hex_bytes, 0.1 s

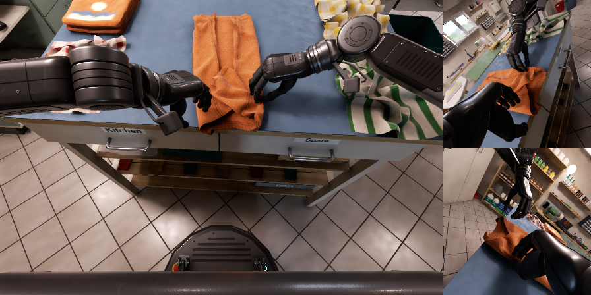R 103 416 364, -31 95 0, -95 -31 4, 2, tips 16 41 123, 21 57 125, 4 59 125, -12 55 122, -28 56 109. L -62 388 292, 7 99 8, -66 10 -74, 44, tips 15 -17 124, 21 -76 125, 4 -76 125, -13 -77 122, -28 -80 110. Base. Head 0 56. Camera 1298, 0 88 47, 100 0 0

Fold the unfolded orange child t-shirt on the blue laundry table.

800800800800800800FFF8008008008008008008008008008008008008008008008017F383180080080089C800800800800800800800800800800800800800800800800800800800800
